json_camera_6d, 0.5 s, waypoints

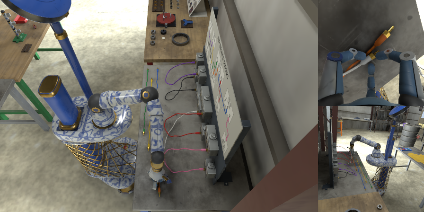R -15 458 1274, -3 76 64, -95 18 -26, 27, tips 0 -22 132, 19 10 132, -19 11 132. Base. Camera 1305, -3 -59 -81
{"arm": {"position": [-0.015, 0.458, 1.274], "rotation": [0.311, 0.619, -0.721, -0.950, 0.179, -0.256], "gripper": 0.027, "thumb": [0.000, -0.022, 0.132], "index": [0.019, 0.010, 0.132], "middle": [-0.019, 0.011, 0.132]}, "base": [0.000, 0.000, 0.000]}

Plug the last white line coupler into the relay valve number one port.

{"arm": {"position": [-0.034, 0.452, 1.275], "rotation": [0.212, 0.634, -0.744, -0.975, 0.090, -0.201], "gripper": 0.026, "thumb": [0.000, -0.021, 0.133], "index": [0.019, 0.011, 0.132], "middle": [-0.019, 0.011, 0.133]}, "base": [0.000, 0.000, 0.000]}
